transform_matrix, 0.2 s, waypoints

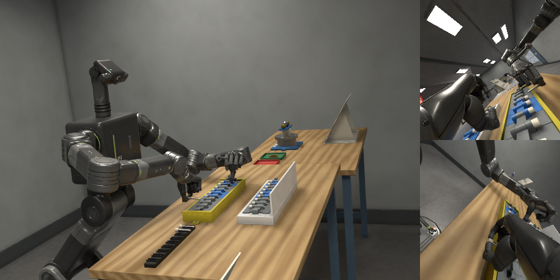R 351 -19 35, -1 12 -99, -1 99 12, 1, tips 19 34 106, 19 56 108, 7 45 64, -10 43 57, -22 42 52. L 478 100 102, 8 -82 -57, -6 57 -82, 22, tips 17 -22 107, 17 -73 108, 6 -44 74, -10 -40 66, -21 -39 59. Base. Camera 1112 -1604 580, -37 91 -18, 93 36 -11
right matrix: -1.000 -0.015 -0.007 0.351 -0.015 0.993 0.116 -0.019 0.005 0.116 -0.993 0.035; gripper: 0.001; thumb: 0.019 0.034 0.106; index: 0.019 0.056 0.108; middle: 0.007 0.045 0.064; ring: -0.010 0.043 0.057; little: -0.022 0.042 0.052
left matrix: -0.995 -0.057 0.078 0.478 -0.096 0.567 -0.818 0.100 0.002 -0.822 -0.570 0.102; gripper: 0.022; thumb: 0.017 -0.022 0.107; index: 0.017 -0.073 0.108; middle: 0.006 -0.044 0.074; ring: -0.010 -0.040 0.066; little: -0.021 -0.039 0.059
base: 0.000 0.000 0.000

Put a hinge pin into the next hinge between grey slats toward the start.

right matrix: -1.000 -0.014 -0.004 0.356 -0.014 0.993 0.121 -0.018 0.002 0.121 -0.993 0.033; gripper: 0.000; thumb: 0.018 0.036 0.105; index: 0.019 0.053 0.106; middle: 0.007 0.044 0.065; ring: -0.010 0.042 0.058; little: -0.021 0.041 0.054
left matrix: -0.995 -0.057 0.079 0.477 -0.097 0.569 -0.817 0.099 0.002 -0.821 -0.571 0.102; gripper: 0.021; middle: 0.007 -0.043 0.073; ring: -0.010 -0.040 0.065; little: -0.021 -0.040 0.059
